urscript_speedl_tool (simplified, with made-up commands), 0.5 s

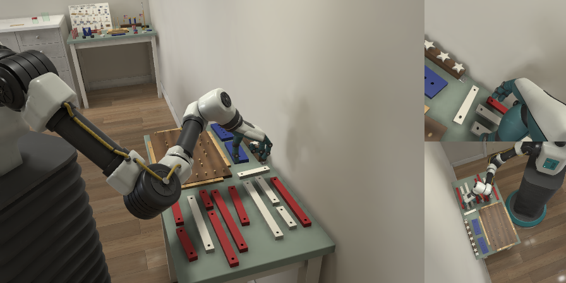R 93 561 896, 1 100 0, 96 -1 29, 68, tips 15 5 124, 24 86 126, 6 89 125, -10 40 66, -21 39 60. Base. Camera 663, -2 49 87, 100 4 0

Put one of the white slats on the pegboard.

speedl(in_tool([-0.050, 0.028, 0.001, -0.05, 0.00, 0.00]), a=5)
rq_move(173)
set_thumb([0.000, 0.029, 0.000])
set_index([0.000, -0.021, 0.000])
set_middle([0.000, -0.028, 0.000])
set_ring([0.000, 0.000, 0.000])
set_little([0.000, 0.000, 0.000])
set_base([0.000, 0.000, 0.000])
